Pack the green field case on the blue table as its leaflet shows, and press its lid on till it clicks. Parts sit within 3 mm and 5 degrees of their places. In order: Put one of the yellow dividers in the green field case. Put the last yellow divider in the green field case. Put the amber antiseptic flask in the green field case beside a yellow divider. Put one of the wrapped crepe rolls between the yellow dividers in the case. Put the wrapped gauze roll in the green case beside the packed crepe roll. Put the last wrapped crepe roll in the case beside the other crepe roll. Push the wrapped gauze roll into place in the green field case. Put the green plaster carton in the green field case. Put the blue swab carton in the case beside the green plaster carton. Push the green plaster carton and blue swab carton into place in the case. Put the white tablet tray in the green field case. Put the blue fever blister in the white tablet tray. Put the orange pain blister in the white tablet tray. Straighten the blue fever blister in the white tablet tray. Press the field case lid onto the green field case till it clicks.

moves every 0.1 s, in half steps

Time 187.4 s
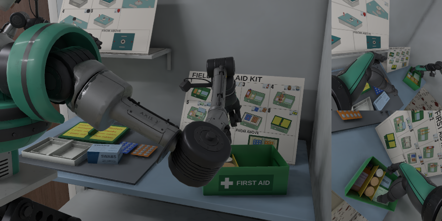C517 R544590480519594471509528596082t515498624i523595625m506595625r491540566l479539559e517564394 L438528528571555456443507418096t515512623i521394624m504394625r487393622l472396602e330565517

R394502537505502506500
R395504539505502506500
R396504538507502506500
R396506538508502507500
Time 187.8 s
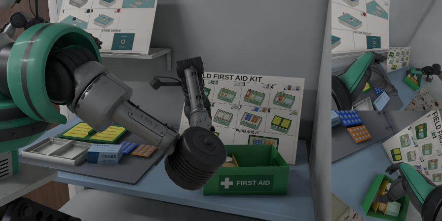C517 R522591488515595474510524596082t515498624i523595625m506595625r491540566l479539559e515568399 L438528528571555456443507418096t515512623i521394624m504394625r487393622l472396602e330565517

R396508536508502507500
R396510536507502506500
R396510536509502505500
R397510533510502507500
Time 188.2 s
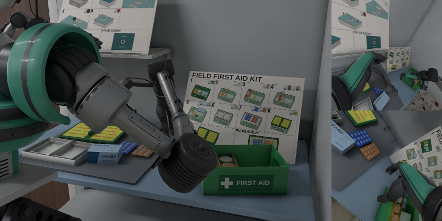C517 R501592496511597479511520597082t515498624i523595625m506595625r491540566l479539559e512574407 L438528528571555456443507418096t515512623i521394624m504394625r487393622l472396602e330565517

R397512533510502507500
R397512533510502507500
R395512534510502507500
R395512534511502506500
